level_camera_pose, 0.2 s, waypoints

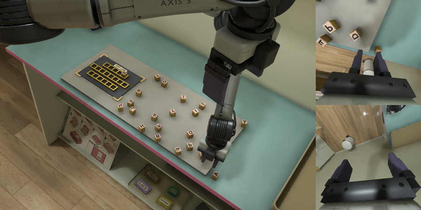R 152 394 430, 0 100 0, 74 0 67, 94. L 242 1005 678, 0 100 0, 87 0 -49, 31. Base. Camera 1082, 4 74 68, 100 -6 0
R538599357500600500574500567094 L560751419500600500587500451031 B500500500

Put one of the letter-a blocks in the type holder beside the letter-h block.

R538598358500600500574500567094 L566755412500600500584500445031 B501500500
